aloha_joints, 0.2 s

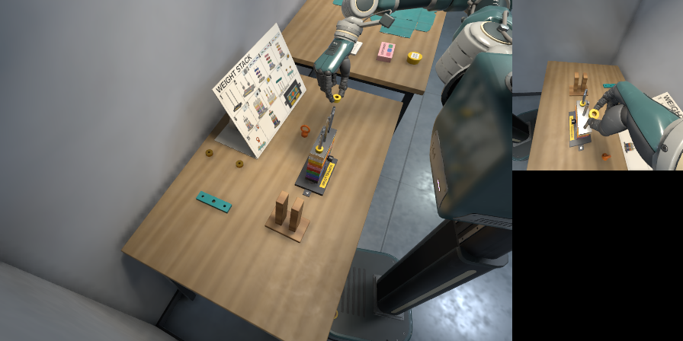R joints 100 112 -104 130 119 -65 -28, 278 -278 313, -24 25 -94, 71 71 0, 8, tips 16 30 125, 16 61 126, 7 44 66, -10 42 59, -22 41 53. Torso joints 765. Base. Camera 338 371 868, 15 -55 -82, -98 -21 -4
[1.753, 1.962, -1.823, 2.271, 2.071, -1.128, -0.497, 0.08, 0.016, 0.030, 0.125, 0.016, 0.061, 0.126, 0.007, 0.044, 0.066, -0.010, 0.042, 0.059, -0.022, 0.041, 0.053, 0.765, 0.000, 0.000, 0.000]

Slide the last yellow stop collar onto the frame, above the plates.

[1.752, 1.963, -1.824, 2.271, 2.071, -1.127, -0.499, 0.00, 0.017, 0.035, 0.124, 0.016, 0.055, 0.124, 0.007, 0.044, 0.067, -0.010, 0.042, 0.058, -0.021, 0.041, 0.053, 0.765, 0.000, 0.000, 0.000]
